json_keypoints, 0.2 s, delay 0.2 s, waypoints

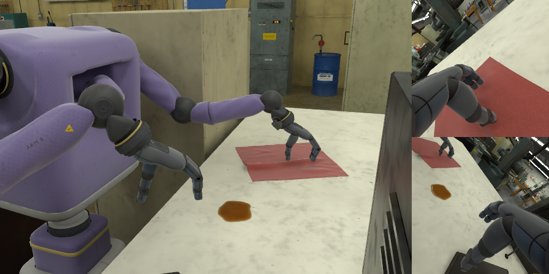R 501 -260 176, 0 1 -100, 87 50 1, 83, tips 17 -11 104, 26 92 107, 7 92 107. L 672 328 36, 0 -1 -100, -95 -32 0, 61, tips 17 -2 106, 26 -78 107, 7 -78 107. Camera 779 -797 498, -34 88 -34, 94 35 -2
{"right": {"points": [500.8, -261.6, 296.0, 456.2, -285.6, 175.7, 545.3, -234.8, 176.3], "thumb": [16.7, -10.9, 104.2], "index": [26.3, 91.8, 106.6], "middle": [7.2, 91.8, 106.6]}, "left": {"points": [671.9, 329.0, 155.9, 633.8, 314.7, 36.0, 710.6, 341.0, 35.9], "thumb": [16.7, -1.6, 105.7], "index": [26.3, -78.4, 106.7], "middle": [7.2, -78.4, 106.7]}}

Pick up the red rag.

{"right": {"points": [501.6, -261.6, 294.9, 456.6, -285.4, 174.7, 546.1, -235.2, 175.1]}, "left": {"points": [671.7, 328.2, 137.9, 634.0, 314.9, 17.8, 710.6, 340.4, 18.0], "thumb": [16.9, -2.0, 105.6], "index": [26.3, -78.6, 106.7], "middle": [7.2, -77.8, 106.7]}}
